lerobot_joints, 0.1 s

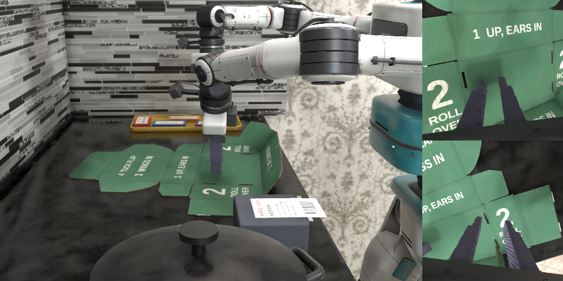R joints 99 47 -94 89 -79 89 -104, 507 -244 968, -1 11 -99, -57 -82 -8, 40. L joints 95 19 -104 81 -68 60 -130, 502 -27 907, -3 -40 -91, -8 -91 40, 23. Torso joints 355. Base. Camera 539 1078 1291, -2 -96 -28, -100 2 0
{"right_j1.pos": 98.6, "right_j2.pos": 47.4, "right_j3.pos": -94.2, "right_j4.pos": 89.0, "right_j5.pos": -79.0, "right_j6.pos": 88.6, "right_j7.pos": -103.9, "right_grip.pos": 31, "left_j1.pos": 95.0, "left_j2.pos": 19.1, "left_j3.pos": -104.0, "left_j4.pos": 80.9, "left_j5.pos": -67.9, "left_j6.pos": 59.6, "left_j7.pos": -130.3, "left_grip.pos": 18, "t1.pos": 355.1, "forward.pos": 0.0, "left.pos": 0.0, "turn_left.pos": 0.0}

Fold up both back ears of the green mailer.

{"right_j1.pos": 94.7, "right_j2.pos": 44.7, "right_j3.pos": -95.8, "right_j4.pos": 79.5, "right_j5.pos": -82.5, "right_j6.pos": 85.6, "right_j7.pos": -129.7, "right_grip.pos": 35, "left_j1.pos": 97.8, "left_j2.pos": 17.5, "left_j3.pos": -106.0, "left_j4.pos": 73.7, "left_j5.pos": -68.0, "left_j6.pos": 67.9, "left_j7.pos": -134.3, "left_grip.pos": 35, "t1.pos": 354.0, "forward.pos": 0.0, "left.pos": 0.0, "turn_left.pos": 0.0}
